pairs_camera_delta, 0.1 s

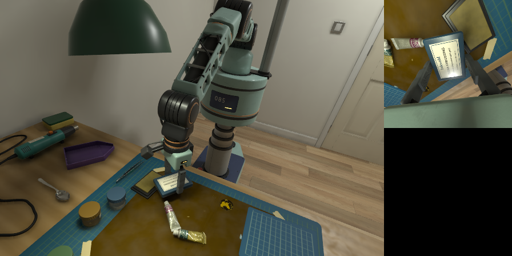R -53 152 602, -10 85 51, -51 -49 71, 65. Camera 487, 10 -85 -51

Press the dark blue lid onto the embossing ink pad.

position x=-8 y=+2 z=-4 rotation rx=+1.2 ry=-9.4 rz=-5.6 grip=-8
